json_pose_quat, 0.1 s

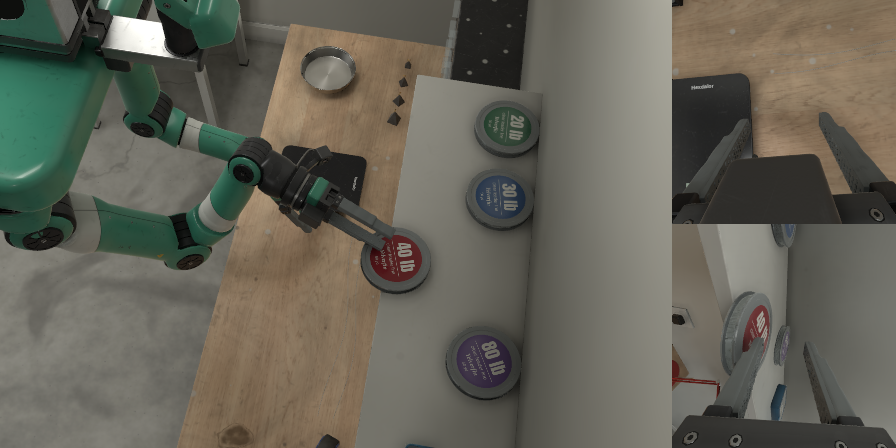R 512 -94 1490, 93 -27 -25, 24 -7 97, 46. L 330 200 984, 48 0 -88, 0 -100 0, 80. Base. Camera 527 -698 2674, -7 46 -89, 98 18 2
{"right": {"position": [0.512, -0.094, 1.490], "rotation": [0.490, 0.630, 0.476, 0.369], "gripper": 0.046}, "left": {"position": [0.330, 0.200, 0.984], "rotation": [0.000, 0.969, 0.000, 0.247], "gripper": 0.080}, "base": [0.000, 0.000, 0.000]}

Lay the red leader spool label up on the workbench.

{"right": {"position": [0.469, -0.084, 1.482], "rotation": [0.518, 0.607, 0.458, 0.391]}}
